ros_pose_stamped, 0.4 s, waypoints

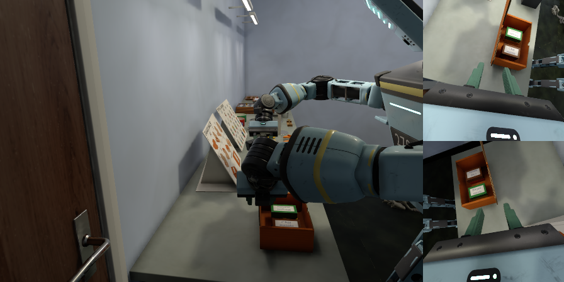R 517 -218 202, 4 66 -75, 100 -8 -2, 44. L 537 185 203, 1 -67 -74, -100 -2 1, 42. Base. Camera 558 873 552, 14 -95 -27, -99 -13 -4
right_pose: {position: {x: 0.5174, y: -0.2176, z: 0.2020}, orientation: {x: -0.691, y: -0.631, z: -0.255, w: 0.244}}
right_gripper: {position: 0.0441}
left_pose: {position: {x: 0.5369, y: 0.1853, z: 0.2027}, orientation: {x: 0.669, y: -0.651, z: 0.252, w: 0.255}}
left_gripper: {position: 0.0420}
base: {forward: 0.0000, left: 0.0000, turn_left: 0.000}

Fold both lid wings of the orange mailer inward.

right_pose: {position: {x: 0.5235, y: -0.2113, z: 0.2019}, orientation: {x: -0.673, y: -0.648, z: -0.253, w: 0.249}}
left_pose: {position: {x: 0.5413, y: 0.1795, z: 0.2025}, orientation: {x: 0.648, y: -0.668, z: 0.255, w: 0.262}}
left_gripper: {position: 0.0450}
base: {forward: 0.0000, left: -0.0001, turn_left: 0.000}
